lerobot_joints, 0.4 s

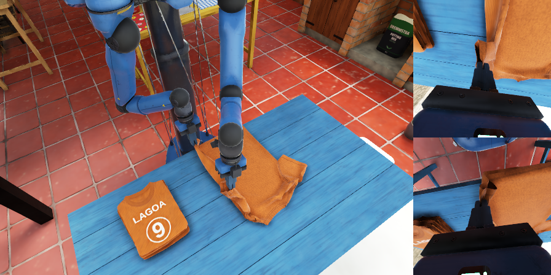R joints -36 -26 144 -8 -106 32, 272 -115 861, 24 1 -97, 0 100 1, 3. L joints -35 30 88 -1 -103 28, 546 -106 903, 21 -13 -97, 12 99 -11, 2. Torso joints 638. Base. Camera 863 -331 1676, -56 27 -79, 51 86 -7
{"right_j1.pos": -35.6, "right_j2.pos": -26.2, "right_j3.pos": 144.4, "right_j4.pos": -7.9, "right_j5.pos": -106.5, "right_j6.pos": 32.4, "right_grip.pos": 3, "left_j1.pos": -34.8, "left_j2.pos": 29.8, "left_j3.pos": 87.7, "left_j4.pos": -0.6, "left_j5.pos": -103.2, "left_j6.pos": 28.3, "left_grip.pos": 3, "t1.pos": 638.2, "forward.pos": 0.0, "left.pos": 0.0, "turn_left.pos": 0.0}

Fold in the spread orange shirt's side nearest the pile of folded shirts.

{"right_j1.pos": -26.1, "right_j2.pos": -27.5, "right_j3.pos": 143.6, "right_j4.pos": -4.8, "right_j5.pos": -105.7, "right_j6.pos": 24.4, "right_grip.pos": 0, "left_j1.pos": -38.9, "left_j2.pos": 33.1, "left_j3.pos": 79.2, "left_j4.pos": -1.9, "left_j5.pos": -98.7, "left_j6.pos": 24.3, "left_grip.pos": 0, "t1.pos": 638.1, "forward.pos": -0.1, "left.pos": 0.1, "turn_left.pos": 0.0}
